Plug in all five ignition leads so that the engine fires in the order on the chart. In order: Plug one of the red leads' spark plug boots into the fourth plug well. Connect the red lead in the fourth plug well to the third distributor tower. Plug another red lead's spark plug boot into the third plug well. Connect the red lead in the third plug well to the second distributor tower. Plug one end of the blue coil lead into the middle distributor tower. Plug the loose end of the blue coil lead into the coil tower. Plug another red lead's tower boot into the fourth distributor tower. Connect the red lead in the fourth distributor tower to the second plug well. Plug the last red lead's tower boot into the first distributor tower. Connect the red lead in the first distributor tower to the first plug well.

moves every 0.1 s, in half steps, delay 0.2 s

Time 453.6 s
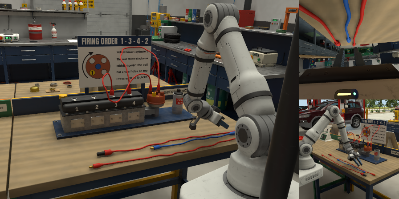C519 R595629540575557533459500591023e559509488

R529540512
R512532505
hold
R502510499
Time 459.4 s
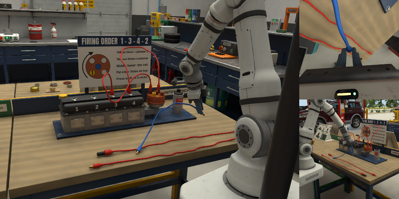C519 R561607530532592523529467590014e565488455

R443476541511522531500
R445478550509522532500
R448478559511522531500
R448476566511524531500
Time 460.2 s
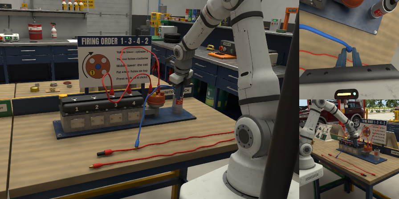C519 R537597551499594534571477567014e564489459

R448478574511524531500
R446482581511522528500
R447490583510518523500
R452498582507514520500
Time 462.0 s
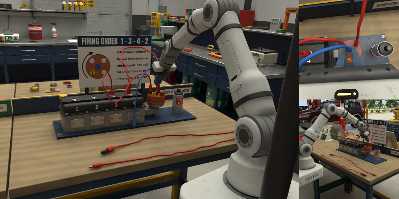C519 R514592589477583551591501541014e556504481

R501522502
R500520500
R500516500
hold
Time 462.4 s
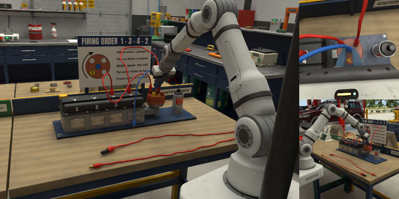C519 R514597590477582552591500541014e555505482

R500506500
hold
hold
R500514500
R500526500
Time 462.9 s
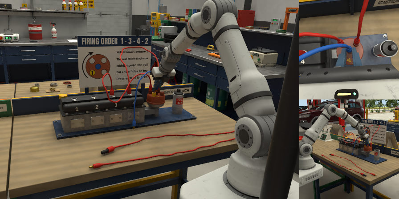C519 R514598589477582552591500541014e555505483

R500534500
R500536500
R500532500
hold
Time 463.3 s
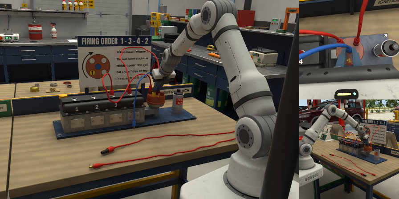C519 R514601589476581553591500541015e555506483

R500522500
R500514500
R500506500
R500500500
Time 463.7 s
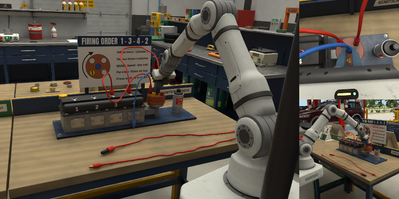C519 R514601589476581554591500541014e555506483

hold
hold
R500500500499500498514
hold
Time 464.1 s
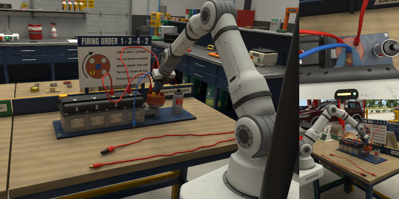C519 R514601589477582552591500541014e555506483

R500500500500500500500
hold
R503498497
R508494485
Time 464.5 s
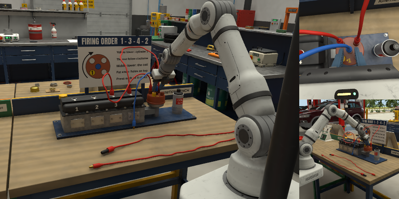C519 R514601589477582552591499541028e555506483

R517488467
R527482445
R534478426
R529482409497502500500
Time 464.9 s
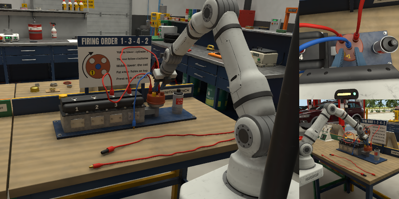C519 R516599585477582552591499541028e556504481

R517488398494504500500
R490506397493504501500
R466524403492506499500
R444540411490506501500
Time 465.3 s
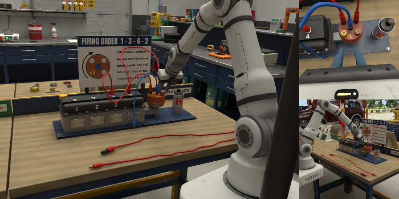C519 R520596569478583551592500540028e560494468

R435546422490506501500
R431556435490506501500
R427564449489508499500
R426572469489508502500
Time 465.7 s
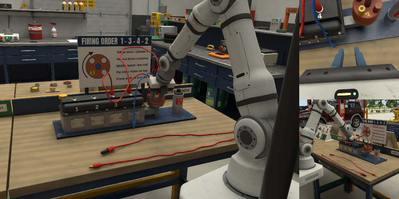C519 R508604549479586547593503535028e556492461

R432568485491506502500
R449554493493504501500
R466536498496502501500
R483518499
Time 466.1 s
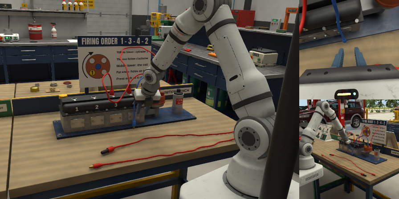C519 R494618544481589542595506531028e545498467

hold
R500500500500500500500
hold
hold
R498512501
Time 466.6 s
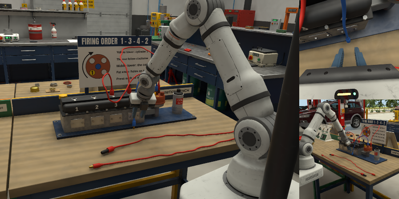C519 R491622544481589541595507530028e540502469

R495524504
R489542512499498498500
R486548520
R485546529
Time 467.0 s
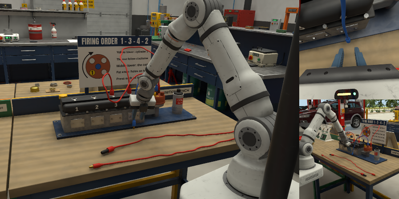C519 R490625545481589540595507530028e539503471

R486536533
R488522529
R493510522
R496502511
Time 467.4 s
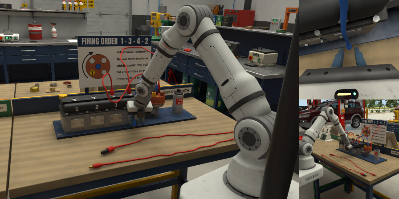C519 R487634551481590540595507530028e535511477

hold
hold
R500500500500500500472
hold
hold
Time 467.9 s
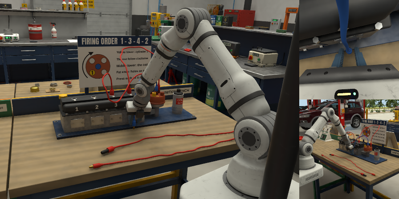C519 R486635553481590540595507530028e534513479

hold
hold
hold
R502496499
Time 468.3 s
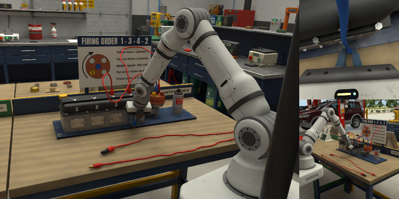C519 R486635553481590540595507530015e534513479

R502484493
R505466485
R517442477501498502500
R530426477503498500500
R551422495503498500500
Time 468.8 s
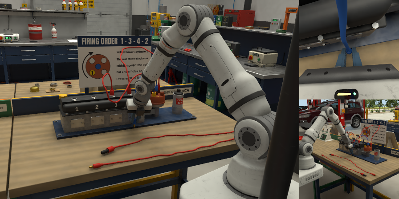C519 R487630551481590540595507531015e535510477

R567428516504498499500
R578438535504496499500
R583444544504496499500
R584448549506496500500
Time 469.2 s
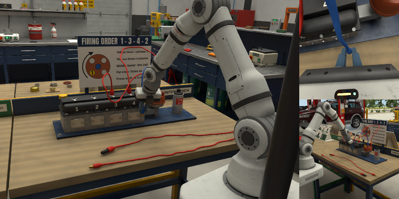C519 R498615551480588542594506533015e545500470

R584448552506496500500
R585452553507496499500
R585454556
R585458559506498500500
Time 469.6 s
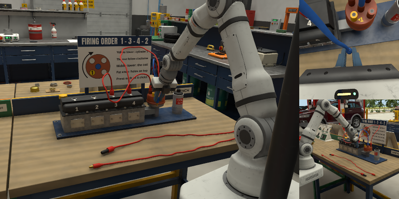C519 R516604560479587545593505536015e556495468

R583460563506496500500
R583466566507496499500
R580472571507496499500
R571478576506498500500
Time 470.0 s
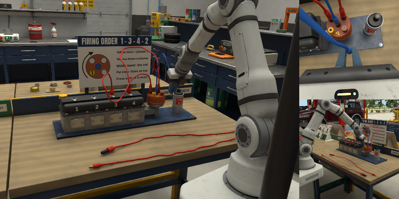C519 R534596572478585548592503538015e565494469

R559482581506498500500
R534490585504498499500
R508498586504498499500
R486506578
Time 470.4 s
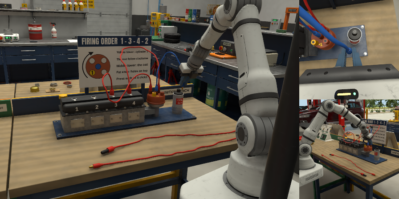C519 R548591587477583550592501540015e571497475

R477508565
R480506544
R485502526
R494500511
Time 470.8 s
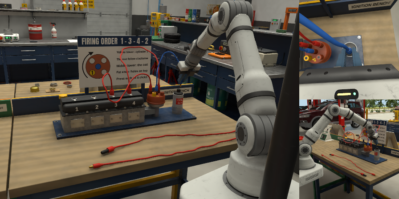C519 R546592602477583551591500541015e570506487

hold
hold
hold
hold
R500508500504500502500
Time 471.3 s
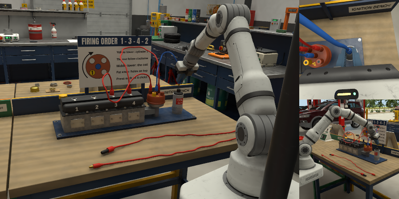C519 R545593604477583551591500541015e569508489

R502516499508500501500
R503522497508500501500
R500520497
R500518500
R500516500
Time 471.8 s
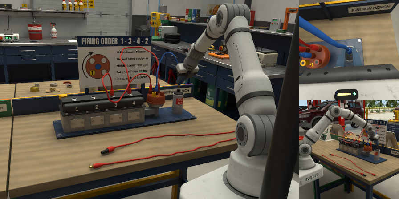C519 R545595604477580555591499541015e569508489

hold
hold
hold
hold
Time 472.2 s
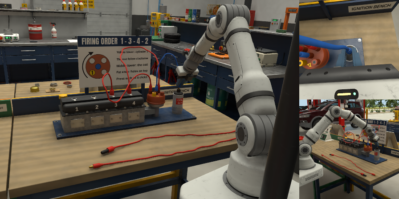C519 R545598604476580555591499541015e569509490

R500516500
R500526500
R501534502
R501536502
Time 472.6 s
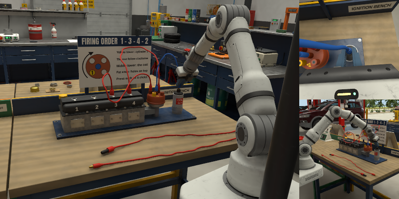C519 R545599604476580556591499541015e569509490

R501534502
hold
R500520500
R500514500
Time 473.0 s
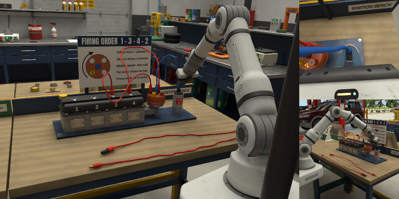C519 R545601604476579557591499541014e569510491

R500506500
R500500500
hold
hold
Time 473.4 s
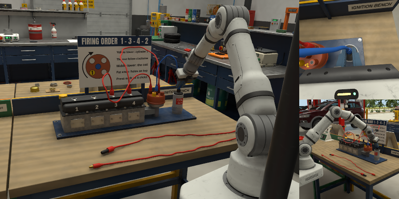C519 R545601604476579556591499541014e569510491

R500500500500500500514
hold
hold
hold
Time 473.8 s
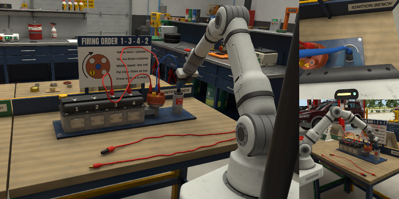C519 R545601604476580555591499541017e569510491

R503498497
R508494485
R515488468
R527482445497498497500
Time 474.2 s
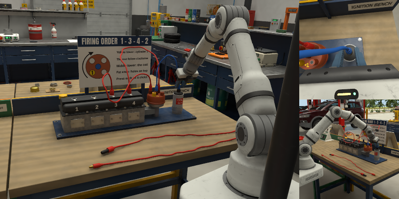C519 R545601604476580555591499541028e569510491

R536480429496494493500
R544482420494488484500
R548486418492484478500
R549496431489480472500
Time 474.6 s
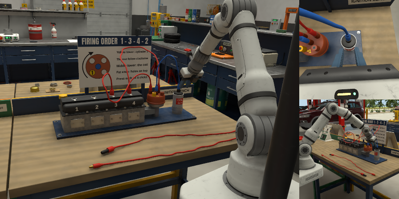C519 R550597592478581554590496543028e571503483

R548504445489478469500
R546512458488478468500
R542512463489480469500
R542512466489480469500
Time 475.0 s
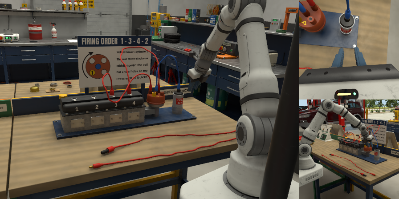C519 R558596579485587546582485555028e573496474

R542514466488478471500
R542514469487478469500
R540514470489478469500
R540512470489478469500
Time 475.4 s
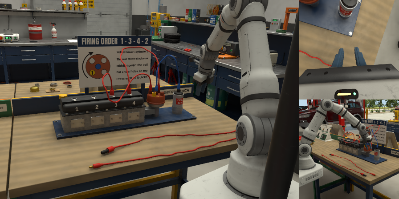C519 R568600571500593536567473569028e574495472

R542512469489478469500
R543512471489480469500
R540512470489480469500
R539512472489478469500
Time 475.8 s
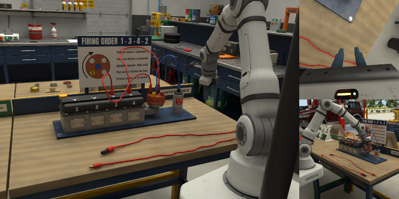C519 R576602565515594530548467581028e574494471

R540514473489478469500
R540516476489478469500
R537518479489478469500
R535518480489480469500
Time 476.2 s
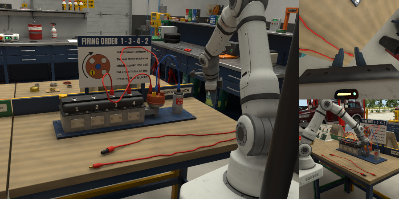C519 R584605559530592526528465589028e573494471

R535520483489480469500
R535522486489478469500
R534526487489478469500
R532526488491478471500
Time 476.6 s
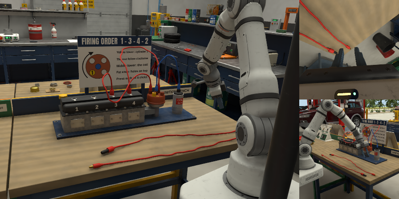C519 R591608555544587525510468594028e572495473

R531528489489478469500
R530530492489478469500
R527532495489480469500
R527532495489480469500
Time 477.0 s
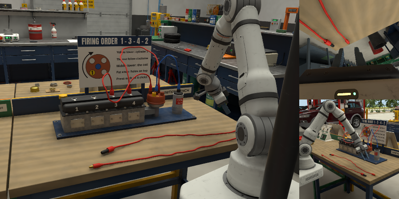C519 R598615552559577526486478596028e571498477

R526534496491478471500
R524534500492478472500
R521530503493482474500
R514524501493486480500
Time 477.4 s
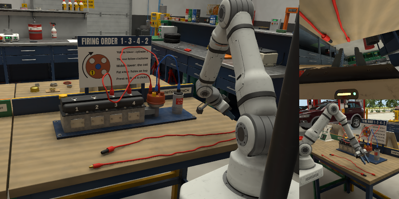C519 R603622552569566530468490594028e569504484

R508516501495490485500
R506508500
hold
R500500500500500500500
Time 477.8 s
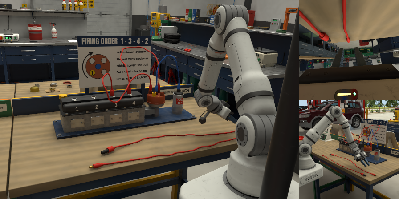C519 R606626552574558534459499591028e568509490

R500498500
R503500500
R517506507
R533514514
R554524522499498498500
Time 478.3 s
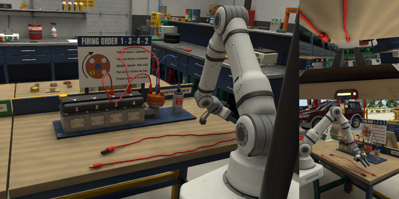C519 R607627552574557534459499591028e568510491

R566532528
R563542527
R549546523500498500500
R527542513
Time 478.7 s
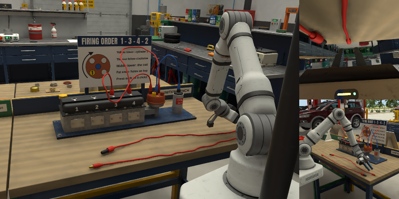C519 R618632557574557534458500591028e574514495

R512530505
R504516502
hold
R500502500
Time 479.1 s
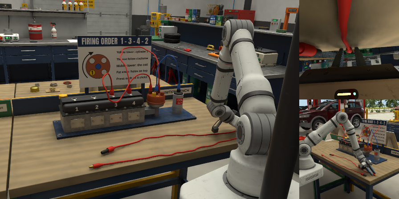C519 R623639559574557535457500590028e579521501

hold
R500502500498500501472
hold
hold
hold
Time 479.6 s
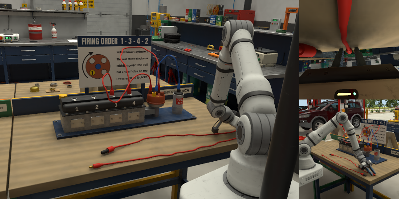C519 R623640559574557535457500590028e579521501

hold
hold
R502498499
R502484499500502503500
R500464500501504504500
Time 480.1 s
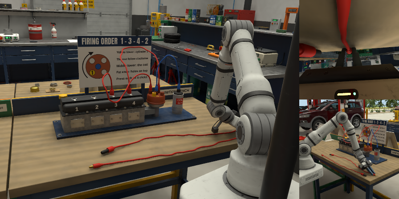C519 R623640559574557535457500590015e579521501

R500436500504506507500
R499414498504508510500
R495402497505512515500
R486400496506514516500
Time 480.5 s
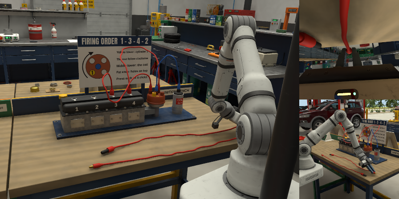C519 R623633559573559534459498591015e579516497

R472410495508516522500
R460420490508520528500
R449434486509522529500
R443446486509524529500
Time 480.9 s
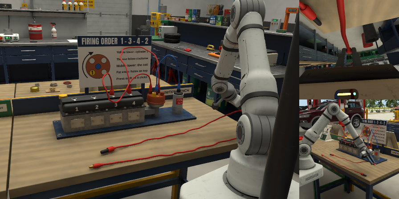C519 R621613558569566530468490594015e579502483

R440452486511524531500
R440452486509524532500
R440452486509522532500
R440456489509522532500
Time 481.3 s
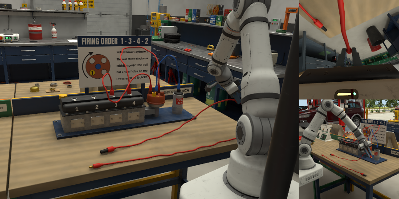C519 R609601556559577526488477597015e577494472

R440460491509524529500
R439464494509524529500
R436468497511524531500
R433474499509522532500
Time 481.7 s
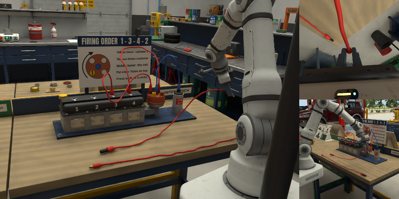C519 R597592554545586523509470595015e575490463

R432478504509522532500
R430484505511522531500
R428488509511524531500
R428494512511524531500
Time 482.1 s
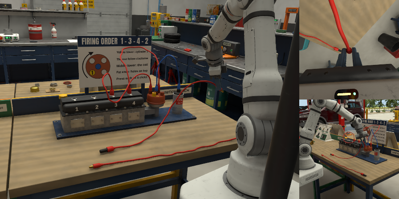C519 R583586554530592524531467589015e574488459

R427498516511522531500
R426504519511522531500
R425506520509522532500
R423510521509522532500
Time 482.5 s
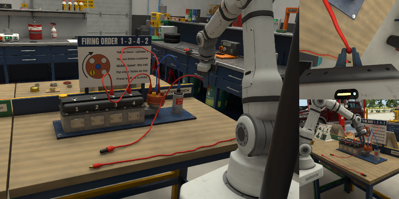C519 R569585557514595528552468580015e573488458

R423512524511524531500
R423512524511524531500
R423512524511522531500
R422512525511522531500
